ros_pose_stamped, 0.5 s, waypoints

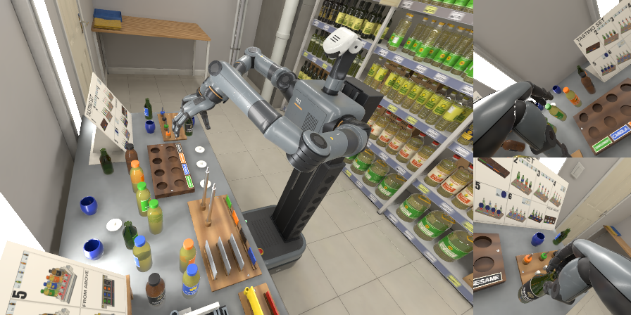R 524 -379 177, 0 -1 -100, 64 -77 0, 13, tips 17 34 123, 25 65 124, 6 61 124, -13 42 56. L 598 -29 338, 0 0 -100, -100 0 0, 96, tips 17 13 122, 29 -106 123, 6 -107 125, -18 -107 121. Base. Camera 780 651 815, -38 -67 -64, -92 36 17
right_pose: {position: {x: 0.5243, y: -0.3786, z: 0.1765}, orientation: {x: 0.940, y: 0.343, z: -0.003, w: 0.002}}
right_gripper: {position: 0.0127}
right_thumb: {thumb_x: 0.0168, thumb_y: 0.0336, thumb_z: 0.1227}
right_index: {index_x: 0.0251, index_y: 0.0645, index_z: 0.1241}
right_middle: {middle_x: 0.0056, middle_y: 0.0612, middle_z: 0.1238}
right_ring: {ring_x: -0.0135, ring_y: 0.0421, ring_z: 0.0564}
left_pose: {position: {x: 0.5983, y: -0.0291, z: 0.3375}, orientation: {x: 0.707, y: -0.707, z: 0.000, w: 0.000}}
left_gripper: {position: 0.0960}
left_thumb: {thumb_x: 0.0168, thumb_y: 0.0126, thumb_z: 0.1220}
left_index: {index_x: 0.0291, index_y: -0.1060, index_z: 0.1235}
left_middle: {middle_x: 0.0056, middle_y: -0.1069, middle_z: 0.1246}
left_ring: {ring_x: -0.0180, ring_y: -0.1070, ring_z: 0.1210}
base: {forward: 0.0000, left: 0.0000, turn_left: 0.000}

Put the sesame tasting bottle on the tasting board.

right_pose: {position: {x: 0.6113, y: -0.3355, z: 0.1944}, orientation: {x: 0.809, y: 0.588, z: 0.002, w: 0.002}}
right_gripper: {position: 0.0003}
right_thumb: {thumb_x: 0.0200, thumb_y: 0.0567, thumb_z: 0.1135}
right_index: {index_x: 0.0241, index_y: 0.0517, index_z: 0.1201}
right_middle: {middle_x: 0.0056, middle_y: 0.0504, middle_z: 0.1192}
right_ring: {ring_x: -0.0134, ring_y: 0.0421, ring_z: 0.0563}
left_pose: {position: {x: 0.5978, y: -0.0290, z: 0.3379}, orientation: {x: 0.707, y: -0.707, z: 0.000, w: 0.000}}
